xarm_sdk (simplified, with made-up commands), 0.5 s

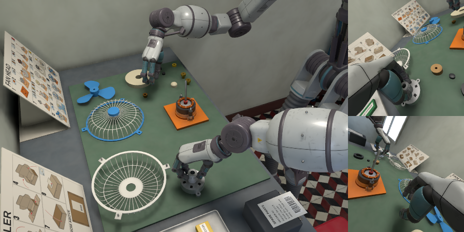R 626 -297 104, 14 15 -98, 71 67 21, 40, tips 21 28 153, 33 88 155, 9 88 155. L 677 194 66, 3 -2 -100, -85 52 -3, 20, tips 21 -35 153, 34 -74 155, 9 -77 154. Base. Camera 943 701 844, -28 -68 -68, -92 40 -2
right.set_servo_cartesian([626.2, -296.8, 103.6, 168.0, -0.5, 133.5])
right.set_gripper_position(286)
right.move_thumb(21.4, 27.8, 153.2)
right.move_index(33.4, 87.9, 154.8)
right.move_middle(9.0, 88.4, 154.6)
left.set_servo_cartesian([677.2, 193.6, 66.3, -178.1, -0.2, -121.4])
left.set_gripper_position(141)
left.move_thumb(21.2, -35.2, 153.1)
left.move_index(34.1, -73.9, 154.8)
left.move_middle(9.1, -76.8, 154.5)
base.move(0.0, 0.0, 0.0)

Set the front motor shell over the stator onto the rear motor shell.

right.set_servo_cartesian([626.1, -296.9, 104.0, 168.0, -0.5, 133.5])
right.set_gripper_position(288)
right.move_thumb(21.7, 27.4, 153.3)
right.move_index(33.4, 88.2, 154.8)
right.move_middle(8.9, 87.9, 154.3)
left.set_servo_cartesian([650.1, 127.4, 132.6, -178.1, -0.2, -121.4])
left.set_gripper_position(34)
left.move_thumb(23.2, -53.3, 148.0)
left.move_index(32.1, -65.0, 151.8)
left.move_middle(8.9, -69.8, 151.4)
base.move(0.0, 0.1, 0.0)
